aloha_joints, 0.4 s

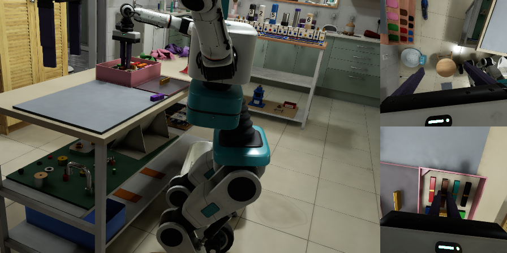R joints 90 65 -80 84 -91 100 -52, 485 -437 94, 0 0 -100, 95 -33 0, 16. L joints -13 132 22 74 129 -103 2, 406 472 325, 0 0 -100, 0 -100 0, 128. Torso joints 255. Base. Camera 76 1239 508, 3 -92 -38, -99 -8 10
[-0.228, 2.303, 0.377, 1.297, 2.251, -1.802, 0.037, 1.00, 1.569, 1.131, -1.397, 1.458, -1.589, 1.744, -0.912, 0.13, 0.255, 0.000, 0.000, 0.000]

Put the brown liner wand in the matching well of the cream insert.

[-0.229, 2.303, 0.377, 1.297, 2.251, -1.802, 0.037, 1.00, 1.558, 1.134, -1.399, 1.463, -1.592, 1.732, -0.910, 0.10, 0.255, 0.000, 0.000, 0.000]
